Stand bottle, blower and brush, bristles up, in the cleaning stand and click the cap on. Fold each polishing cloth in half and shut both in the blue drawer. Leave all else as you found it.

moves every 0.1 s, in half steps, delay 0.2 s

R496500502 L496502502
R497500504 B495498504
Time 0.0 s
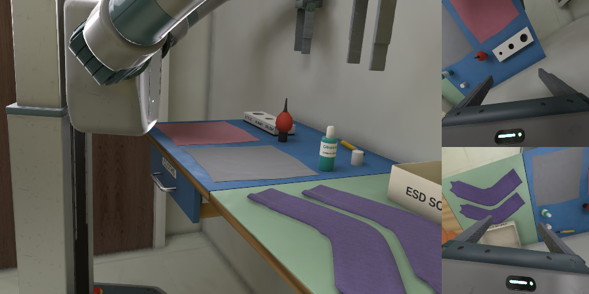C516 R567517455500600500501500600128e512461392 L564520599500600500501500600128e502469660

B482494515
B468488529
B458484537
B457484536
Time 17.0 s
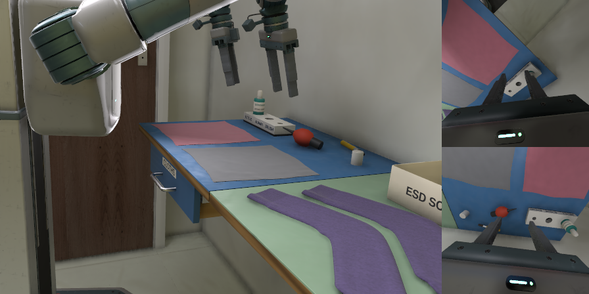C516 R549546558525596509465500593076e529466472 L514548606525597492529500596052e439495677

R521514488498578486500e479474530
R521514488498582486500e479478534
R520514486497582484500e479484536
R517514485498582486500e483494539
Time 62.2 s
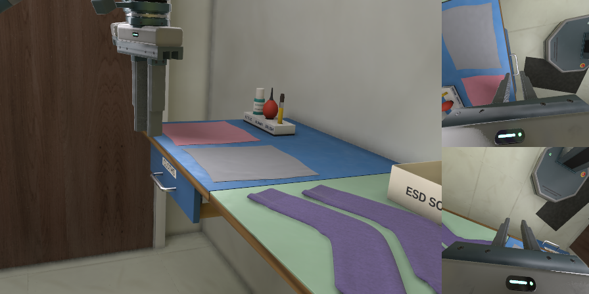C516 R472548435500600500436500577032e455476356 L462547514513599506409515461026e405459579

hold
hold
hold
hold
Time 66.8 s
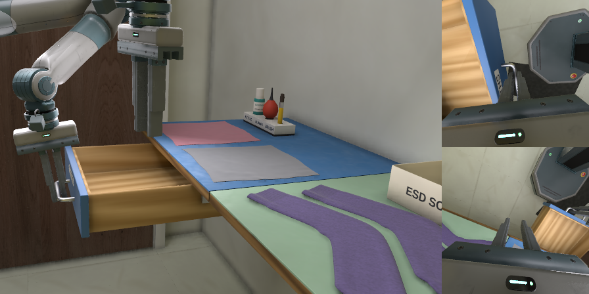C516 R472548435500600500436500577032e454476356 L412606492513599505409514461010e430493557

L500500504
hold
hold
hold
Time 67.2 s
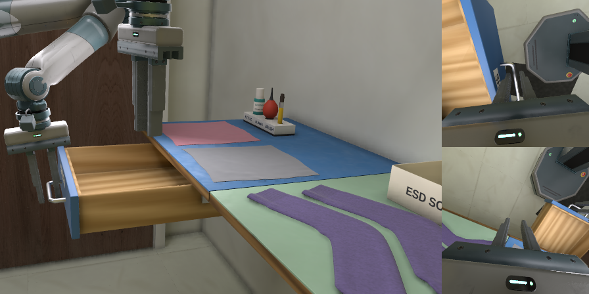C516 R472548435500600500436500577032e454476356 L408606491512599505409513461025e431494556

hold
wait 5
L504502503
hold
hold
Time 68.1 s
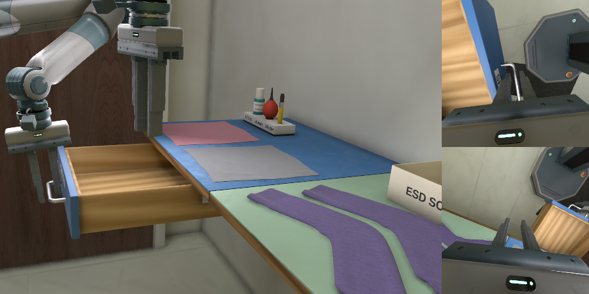C516 R472548435500600500436500577032e454476356 L409605491512599505409513461025e431494556

hold
R518508516501516502513 L500480500497500504500
R537514531501534502500 L498452501496500506500e487448501
R563524550500558504500 L498416501496500511500e474416510
R581530564500576504500 L502394504494502511500e460400523
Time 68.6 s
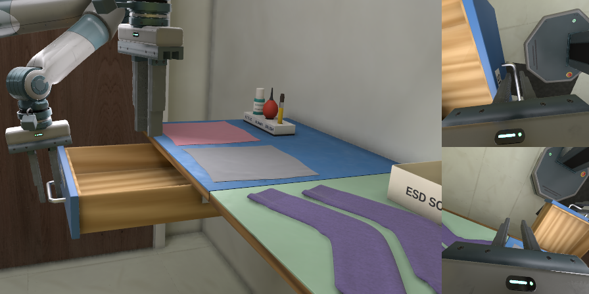C516 R473548436500600500437500578034e455476356 L409605491511599505409512462025e431493556

R593534571501586506500 L526386512495502509500
R597536574503592505500 L550394523
R599536575502592504500e545522563 L572406530499500503500
R600536577502592504500 L576420530
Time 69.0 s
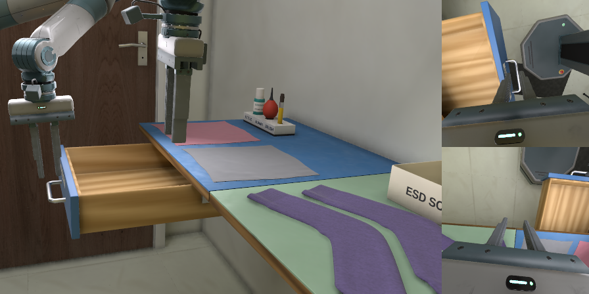C516 R485553445497600501473498596045e462474368 L409588491506600502408506462025e424478563

R600538577502592504500 L565442525
R600538577503594505500 L551464520
R600538577502594504500 L558476524
R602536576502592504500e529518579 L576480530500500500520
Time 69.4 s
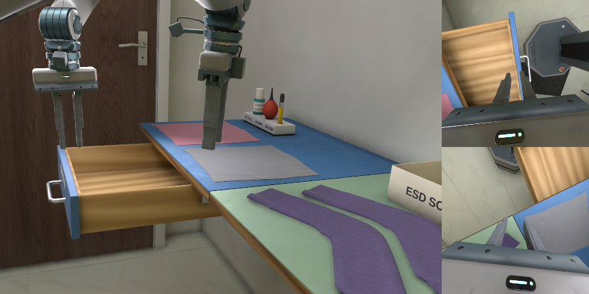C516 R501558458495600504527498596045e470476383 L421573496505600502408505462025e415470574

R602536576502592504500e526520583 L599486537498500501500e498512514
R598534573502590504500e523524582 L615492543496502500500e501522517
R585530564502576504500e519526568 L623498546494502501500e506530513
R565524549503558501500 L626502547493504499500
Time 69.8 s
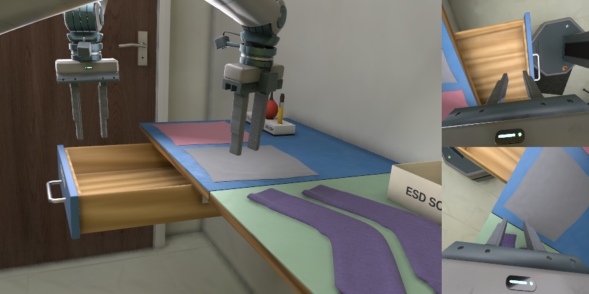C516 R516564469494600507569499573045e476479400 L431569500504600502408505462042e413471579

R539514530502536499500 L628504546
L627504544495502498500
L627504544
L627504544496502500500
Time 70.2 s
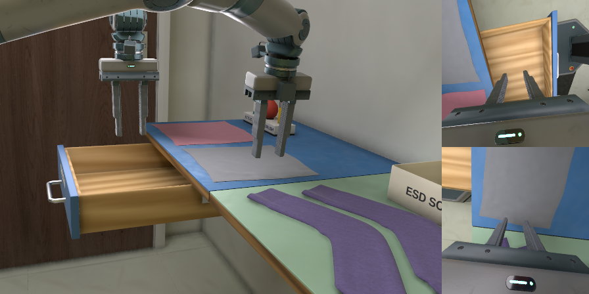C516 R530568480496599510593501536045e479483412 L454568508503600498407502463045e413477584

R504504503 L628504546495504498500e533534467
L628504546
L628506546496502497500
L627504544496502497500
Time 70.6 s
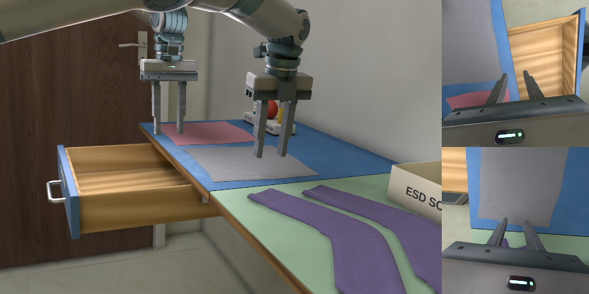C516 R531568480497599510594500533045e479483413 L476568516503600495406501465045e417485582

L624504543495502498500
L622504542
L606504537497502499500
L584506529
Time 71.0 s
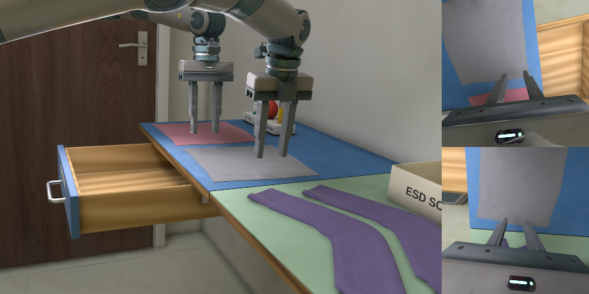C516 R531568480497599510594500533045e479483413 L497568523503600492406500466045e423493575

L552504517499502498500
L527504510
hold
hold
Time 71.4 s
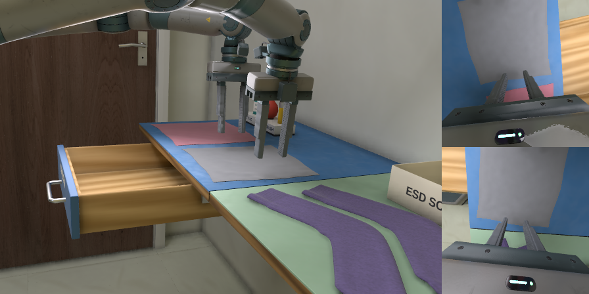C516 R531569480497599510594500533045e479483413 L513569529502599490406498467045e430500563

hold
hold
hold
hold
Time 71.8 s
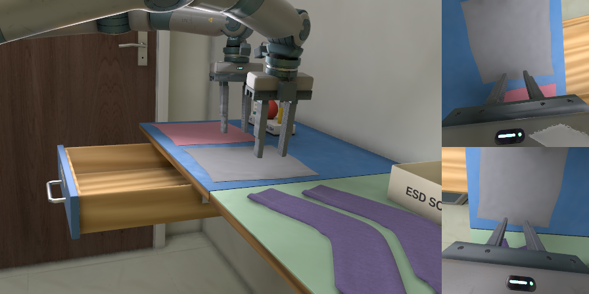C516 R531568480497599510594500533045e479483413 L514569529503599490406499467045e430500562

R504504503
hold
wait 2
R497522504 L495520504500498500500
R494540505498498501500e505526482 L491540504
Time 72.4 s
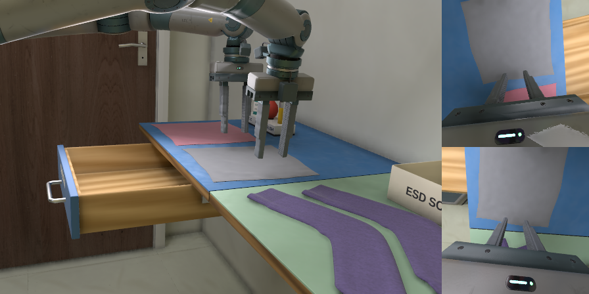C516 R531569480496599510594500533045e479484413 L514569529503599490406500467045e430500562

R493558503e510544480 L490558507499496498500
R495562504 L494564505
R499554503 L497554504
R499538503 L499540503500500500500
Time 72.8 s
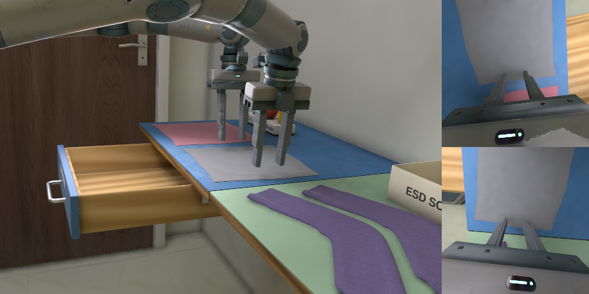C516 R530575480496599510594500534045e480487413 L512575529504599490406500466045e430502564

hold
R501512502
L501512502
hold
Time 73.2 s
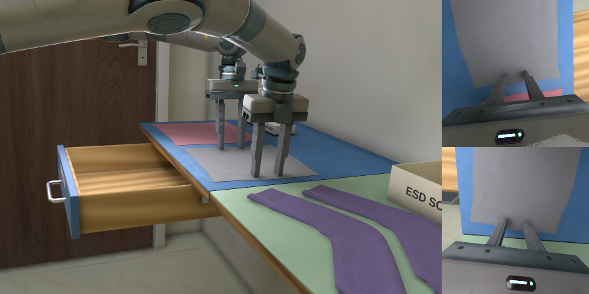C516 R530580480497599510594500534045e481491412 L512580529504599490406501465045e429505566

hold
R500512504500500500490 L501512502500500500490
R500510504500500500490 L502510499500500500490
R502510504500500500490 L503510501500500500490
R501510502501500502490 L504510503498500501490
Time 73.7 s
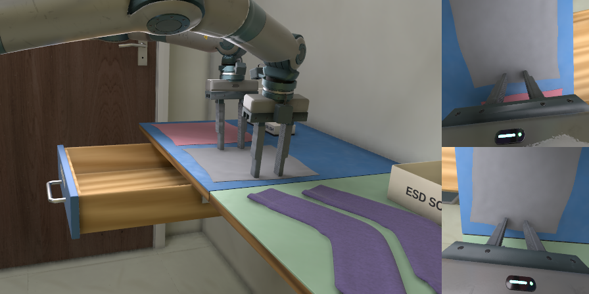C516 R530580481496599510594500534036e481491413 L512580529504599490406500466037e430505565

R502510504501500502490 L504510503498500501490
R502510504500500500490 L503510501500500500490
R502510504500500500490 L503510501500500500491
R502510504500500500492 L501510502500500500492
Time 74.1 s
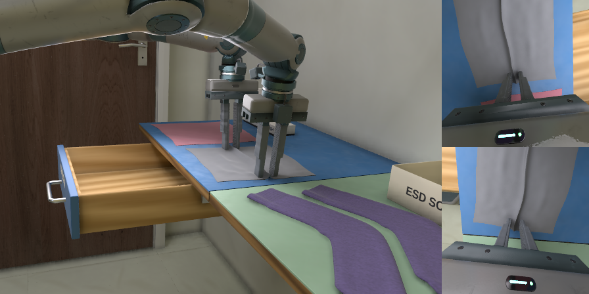C516 R530580481496599510594500534024e481491413 L512580529504599490406500466018e430506565

R502510504500500500493
L501510502498500501495
hold
R501510502500500500495
